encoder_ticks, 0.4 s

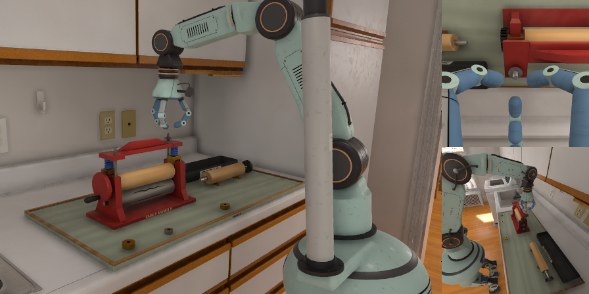R joints -11 16 83 -1 75 -49, 490 96 238, -1 0 -100, 49 87 0, 33, tips 0 -25 132, 21 12 132, -21 12 132. Torso joints 292. Base. Camera -379 868 426, 63 -75 -21, -76 -65 4
1918,2228,2994,2033,2900,1491,33,0,-25,132,21,12,132,-21,12,132,292,0,0,2048

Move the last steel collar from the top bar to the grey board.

1919,2240,3039,2033,2843,1492,28,0,-20,132,17,10,132,-17,10,132,292,0,0,2048
